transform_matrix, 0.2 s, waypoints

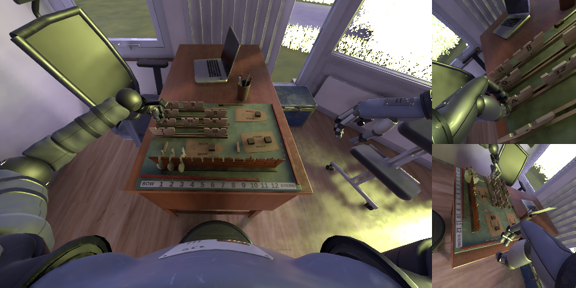R 383 -368 251, 0 0 -100, 65 76 0, 20, tips 15 29 125, 24 64 125, 6 64 125, -10 40 66, -21 39 60. L 623 266 73, 0 0 -100, -100 1 0, 2, tips 15 -36 125, 24 -53 126, 7 -54 126, -10 -40 66, -22 -39 60. Base. Head 0 54. Camera 133 0 569, 58 0 -82, 0 -100 0
right matrix: -0.756 0.655 -0.001 0.383 0.655 0.756 0.005 -0.368 0.004 0.003 -1.000 0.251; gripper: 0.020; thumb: 0.015 0.029 0.125; index: 0.024 0.064 0.125; middle: 0.006 0.064 0.125; ring: -0.010 0.040 0.066; little: -0.021 0.039 0.060
left matrix: -0.010 -1.000 0.001 0.623 -1.000 0.010 -0.002 0.266 0.002 -0.001 -1.000 0.073; gripper: 0.002; thumb: 0.015 -0.036 0.125; index: 0.024 -0.053 0.126; middle: 0.007 -0.054 0.126; ring: -0.010 -0.040 0.066; little: -0.022 -0.039 0.060
base: 0.000 0.000 0.000
head: 0.001 0.950

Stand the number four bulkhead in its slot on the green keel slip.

right index: 0.023 0.065 0.125; middle: 0.006 0.064 0.126
left matrix: -0.010 -1.000 0.000 0.622 -1.000 0.010 -0.001 0.266 0.001 0.000 -1.000 0.073; gripper: 0.000; thumb: 0.015 -0.044 0.122; index: 0.022 -0.049 0.124; middle: 0.006 -0.052 0.124; ring: -0.010 -0.040 0.064; little: -0.021 -0.039 0.058
